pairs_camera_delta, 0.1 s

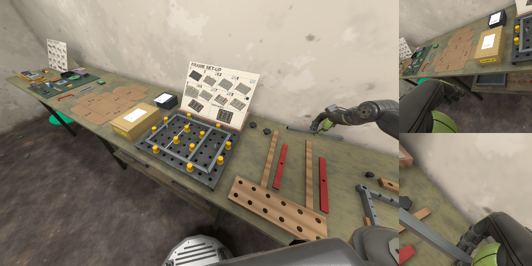R 543 -7 623, -5 70 72, 21 -69 69, 10, tips 15 34 125, 23 59 126, 7 58 126, -10 42 56, -22 42 51. L -473 66 236, 0 71 71, 18 70 -70, 96, tips 15 12 123, 21 -106 124, 4 -106 125, -13 -107 122, -28 -104 102. Base. Head -10 45. Camera 1392, 0 -71 -71

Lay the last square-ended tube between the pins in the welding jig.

R: position x=-56 y=-4 z=+4 rotation rx=+0.0 ry=-4.3 rz=-4.2 grip=-10 thumb thumb_x=+2 thumb_y=+19 thumb_z=-6 index index_x=-1 index_y=-9 index_z=-3 middle middle_x=-1 middle_y=-10 middle_z=-4 ring ring_x=+0 ring_y=+2 ring_z=+0 little little_x=+0 little_y=+0 little_z=+0 | L: rotation rx=+0.1 ry=+0.0 rz=-0.1 | base forward=+0 left=+0 turn_left=+0.0 | head pan=+0.1 tilt=+0.0
